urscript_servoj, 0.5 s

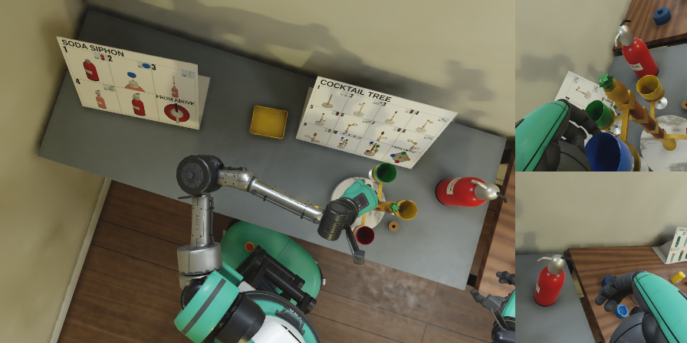R joints 144 72 -108 113 86 -88 67, 461 -301 452, 8 16 -98, 90 -43 1, 58, tips 15 11 124, 24 83 125, 6 84 125, -10 40 66, -21 39 59. L joints 98 44 -72 119 75 -84 49, 439 49 359, 0 1 -100, -91 43 0, 35, tips 15 -12 124, 15 -79 125, 6 -45 63, -10 -43 56, -22 -42 51. Torso joints 320. Base. Camera 293 271 1414, 5 3 -100, 61 -79 1
servoj([2.5126, 1.2484, -1.8906, 1.9645, 1.4990, -1.5276, 1.1686]) # right
rq_move(101) # right
set_thumb([0.015, 0.011, 0.124]) # right
set_index([0.024, 0.083, 0.125]) # right
set_middle([0.006, 0.084, 0.125]) # right
set_ring([-0.010, 0.040, 0.066]) # right
set_little([-0.021, 0.039, 0.059]) # right
servoj([1.7088, 0.7607, -1.2480, 2.0692, 1.3064, -1.4670, 0.8596]) # left
rq_move(163) # left
set_thumb([0.015, -0.012, 0.124]) # left
set_index([0.015, -0.079, 0.125]) # left
set_middle([0.006, -0.045, 0.063]) # left
set_ring([-0.010, -0.043, 0.056]) # left
set_little([-0.022, -0.042, 0.051]) # left
set_torso([0.320])
set_base([0.000, 0.000, 0.0000])

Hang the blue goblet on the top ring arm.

set_index([0.024, 0.084, 0.125]) # right
set_little([-0.022, 0.039, 0.060]) # right
servoj([1.6954, 0.7654, -1.2548, 2.0800, 1.2898, -1.4567, 0.8654]) # left
rq_move(203) # left
set_thumb([0.015, -0.026, 0.123]) # left
set_index([0.016, -0.066, 0.123]) # left
set_middle([0.006, -0.044, 0.063]) # left
set_little([-0.021, -0.042, 0.051]) # left
